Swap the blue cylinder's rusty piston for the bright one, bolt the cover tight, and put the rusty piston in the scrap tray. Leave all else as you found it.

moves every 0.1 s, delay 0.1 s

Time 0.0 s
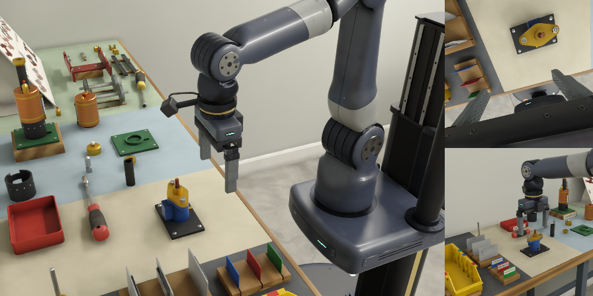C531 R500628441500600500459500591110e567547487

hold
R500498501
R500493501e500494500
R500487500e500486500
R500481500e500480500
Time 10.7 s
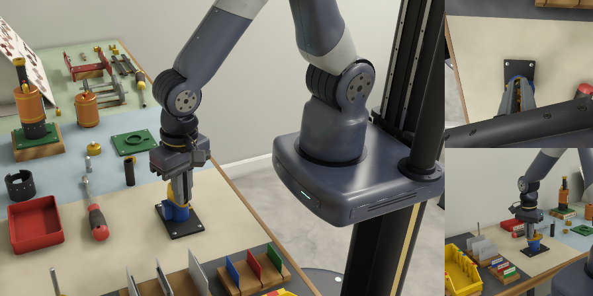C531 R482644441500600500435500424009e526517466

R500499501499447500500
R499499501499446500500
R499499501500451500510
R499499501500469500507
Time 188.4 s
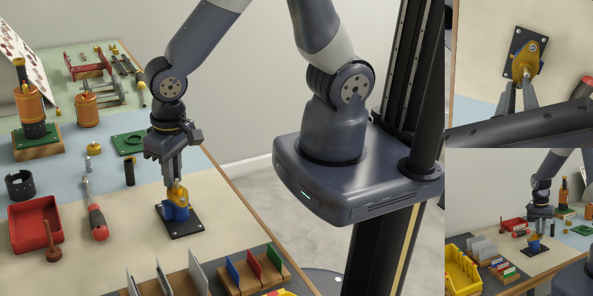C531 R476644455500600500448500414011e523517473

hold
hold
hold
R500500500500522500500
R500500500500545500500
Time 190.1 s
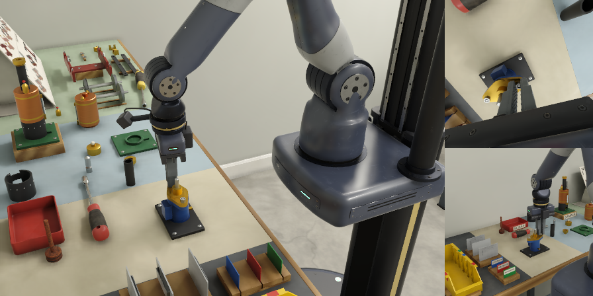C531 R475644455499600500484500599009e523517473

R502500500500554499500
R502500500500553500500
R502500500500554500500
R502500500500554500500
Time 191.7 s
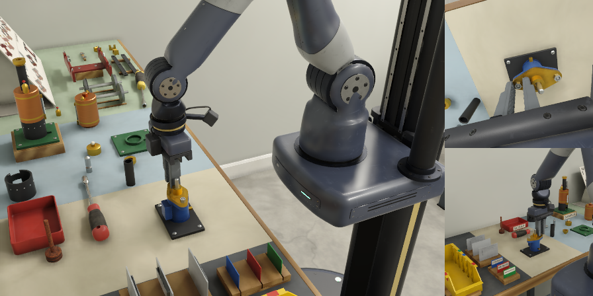C531 R476644455500600500548500412016e523518473

R500499500499477500500
R501500500499457500500
R501500501500448500500
R500499501500446500500
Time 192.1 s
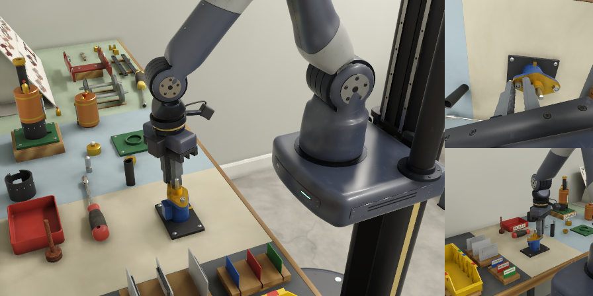C531 R476644455500600500580500440016e523518473

R500499500499447500500
R500500500499446500500
R501500501500446500500
R501500501500447500500
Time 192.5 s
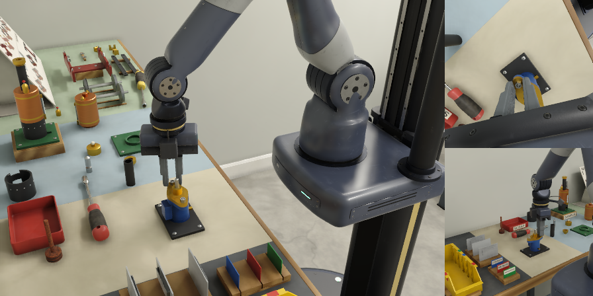C531 R476644455500600500599500516016e523517473

R500499500500447500500
R500499500500446500500
R501500501499447500500
R501500501499446499500
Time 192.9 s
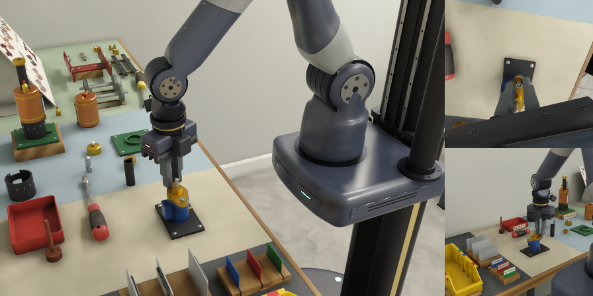C531 R476644455500600500557500582016e523517473

R500500501500446500500
R500500500500446500500
R501499500500447500500
R500499501500447500500
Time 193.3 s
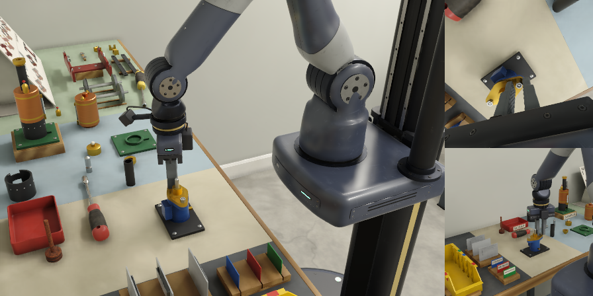C531 R476644455500600500480500598016e523518473

R500500501500447500500
R500500501500445500500
R501499500499446500500
R501499500499447500500
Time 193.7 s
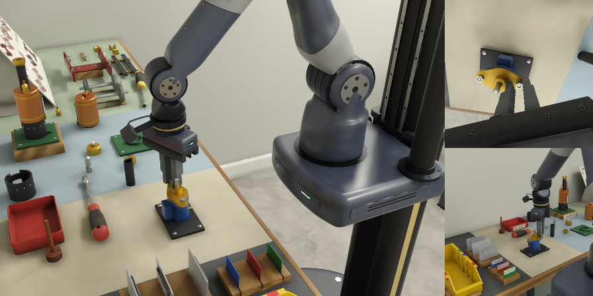C531 R476644455500600500415500553016e523518473

R500500501500447500500
R500500501500446500500
R501500500500446500500
R501499500500447500500
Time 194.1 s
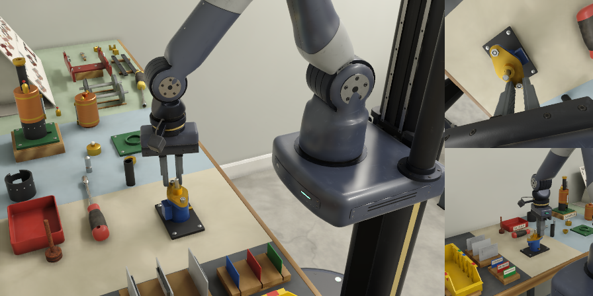C531 R476644455500600500403500477016e523518473

R500499501500446500500
R500500501500450500500
R500500501500469500500
R500500500500488500500
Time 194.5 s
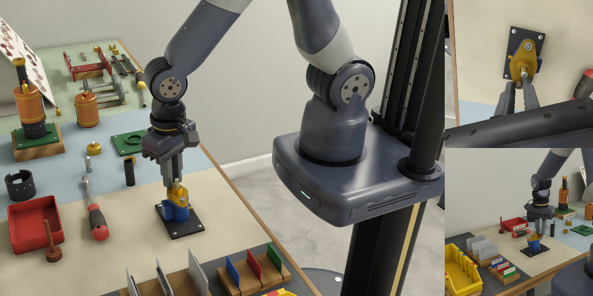C531 R476644455500600500444500417016e523518473

hold
R501499501500500500484
R501499501
hold
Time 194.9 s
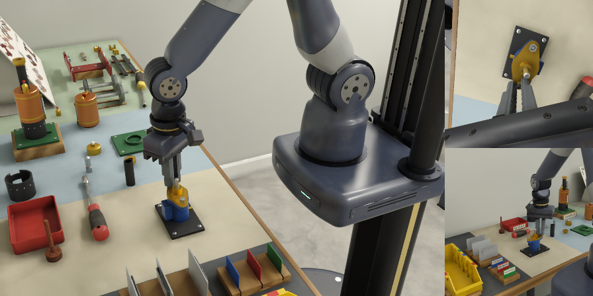C531 R476644455500600501448501414010e523518473

hold
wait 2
R500500500500522500500
R500500500500543500500
R500500501500551500500
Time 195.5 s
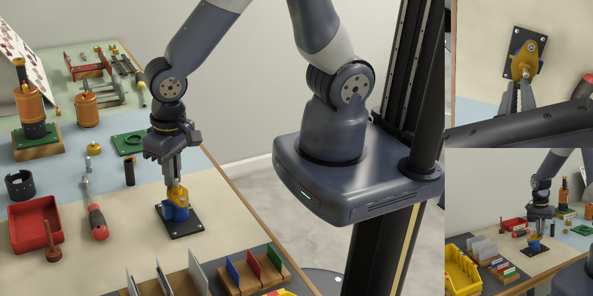C531 R476644455500600501438501421009e523518473

R501500501500552500500
R501500501500552500500
R501500501500552500500
R501500501500551500500
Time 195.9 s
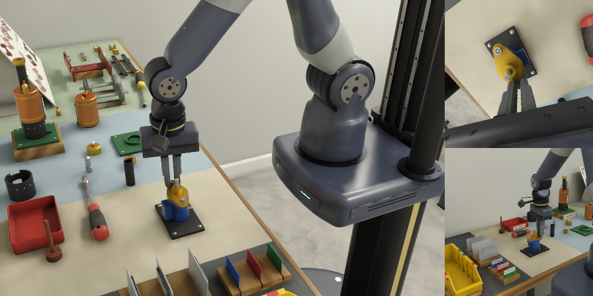C531 R476644455500600500401500487009e523518473

R501500501501551500500
R501500501501551500500
R502500501500552500500
R502500501500551500500
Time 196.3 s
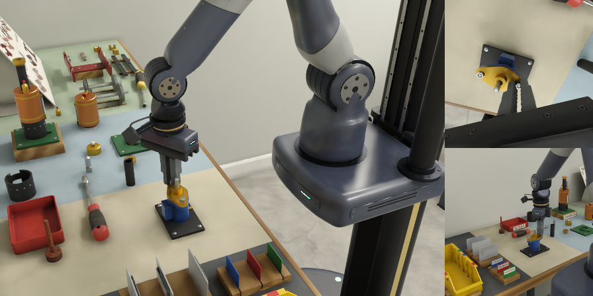C531 R476644455500600500420500560009e523518473

R502500501500551500500
R502500500500551499500
R502500500500551499500
R502500500500551500500
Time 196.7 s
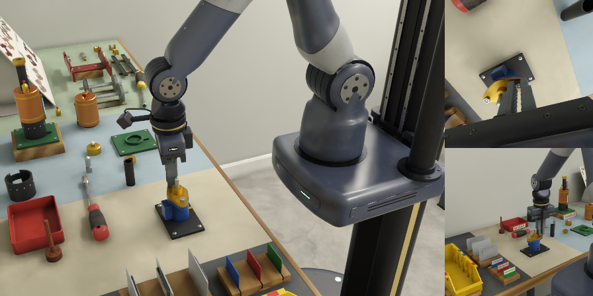C531 R475644455500600500484500599009e523518473

R502500500500552500500
R502500500500551500500
R502500500500551500500
R502500500500552500500
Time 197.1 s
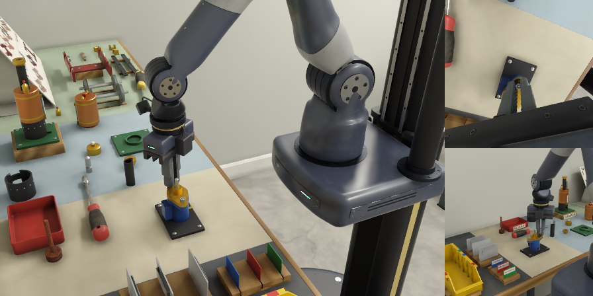C531 R475644456499600500557500582009e523517473

R502500499500551500500
R502500499500551500500
R501500499500551500500
R501500499499551500500
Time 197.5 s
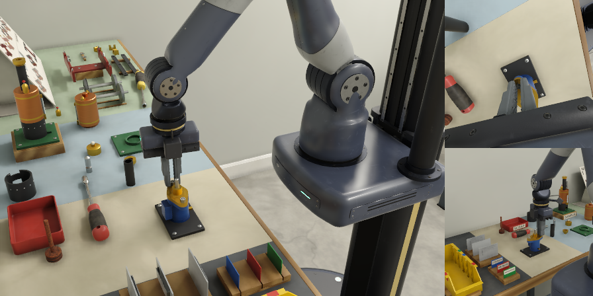C531 R476645456499600501598500518009e523518473

R501500499499552500500
R501500499500551500500
R501500499500549500500
R501500499500530500500
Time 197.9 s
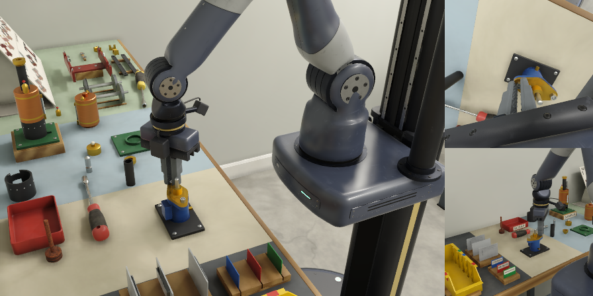C531 R476645456500600500583500444009e523518473

hold
hold
hold
R501500500500501500510
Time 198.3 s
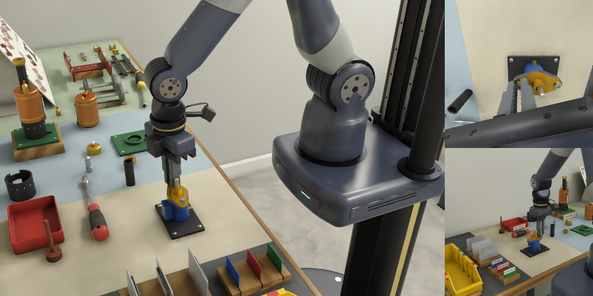C531 R476645456500600501566501425010e523518473

R501500500499500500506
hold
R500499500500500500500
hold
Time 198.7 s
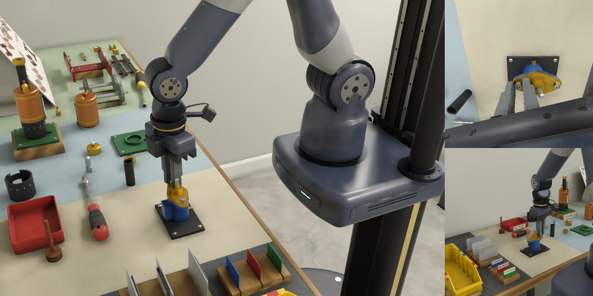C531 R476645455500600500566500425016e523518473

hold
hold
R501480501502493498500
R498461500505485495539
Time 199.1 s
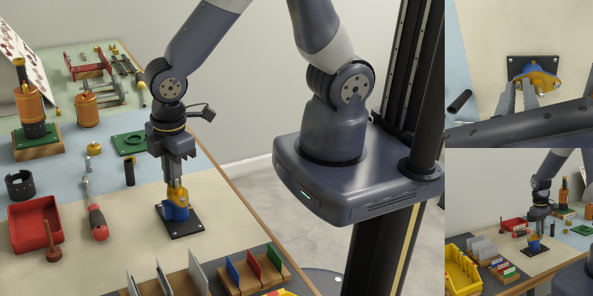C531 R476644455500600501566500425016e523518473

R485460495509476493500
R469474488512469491500
R458487483514466491500
R452495482516465493500
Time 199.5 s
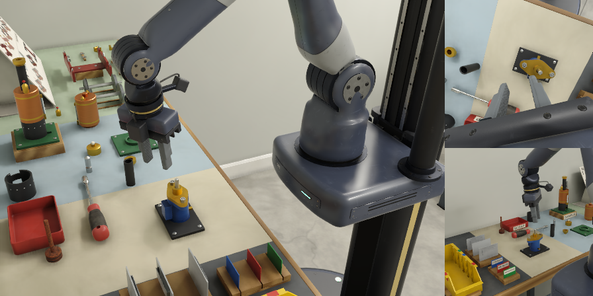C531 R467629452508598517590501456041e524517471

R450501481517465496500
R451506481517465498500
R457520485517465500500
R466533489516466502500
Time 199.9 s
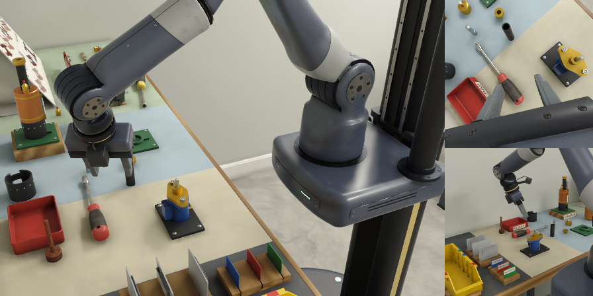C531 R446631443497590543600500506055e510530457

R480540494512473503500
R491538498508480504500
R498524501504489503500
hold
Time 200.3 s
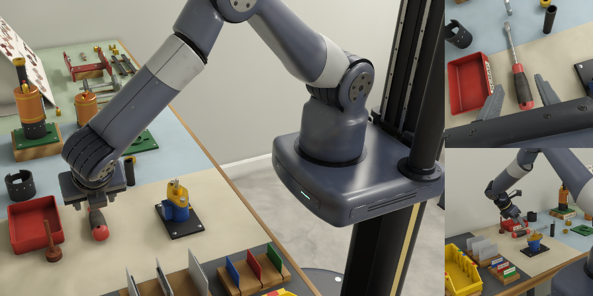C531 R438647441476581553591500541055e504542447

hold
hold
R500512500
R500523500
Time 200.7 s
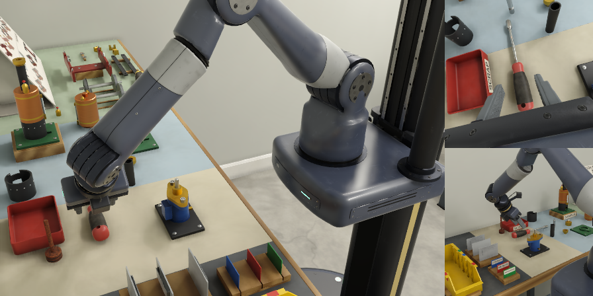C531 R438648441475581553591500542055e504543446

R500524500
R500519500
R501516500
R501511501
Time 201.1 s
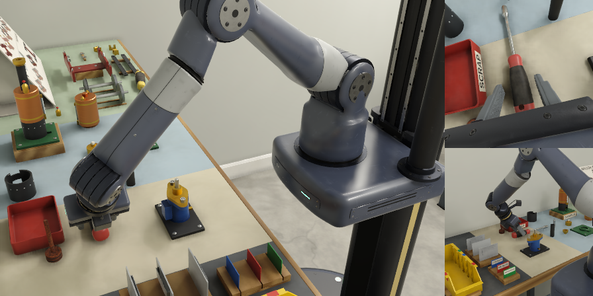C531 R438658440475581553591500542055e500549444

R501505501
hold
hold
R500499501500500500460
R500499501500500500460
